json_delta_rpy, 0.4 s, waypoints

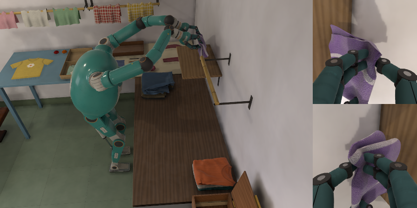R 725 -37 1271, 86 -3 -52, -52 -6 -85, 6, tips 0 -19 145, 12 5 146, -12 3 145. L 734 90 1272, 84 -5 -53, 53 5 84, 3, tips 0 19 146, 12 -1 146, -12 -1 145. Base. Camera 376 -1605 2170, 2 74 -67, 100 -6 -5

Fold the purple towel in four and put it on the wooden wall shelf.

{"right": {"position": {"x": 15.8, "y": -0.6, "z": -2.6}, "rotation": {"roll": 0.2, "pitch": 0.1, "yaw": -0.2}, "grip": 0.00, "thumb": {"thumb_x": 0.0, "thumb_y": 17.0, "thumb_z": -7.0}, "index": {"index_x": 0.0, "index_y": -12.2, "index_z": -5.5}, "middle": {"middle_x": 0.0, "middle_y": -8.0, "middle_z": -4.0}}, "left": {"position": {"x": 16.0, "y": -0.4, "z": -2.7}, "rotation": {"roll": 0.0, "pitch": -0.1, "yaw": 0.0}, "grip": 0.00, "thumb": {"thumb_x": 0.0, "thumb_y": -20.1, "thumb_z": -8.7}, "index": {"index_x": 0.0, "index_y": 12.4, "index_z": -6.2}, "middle": {"middle_x": 0.0, "middle_y": 10.8, "middle_z": -5.2}}, "base": {"forward": -0.1, "left": 0.2, "turn_left": 0.0}}
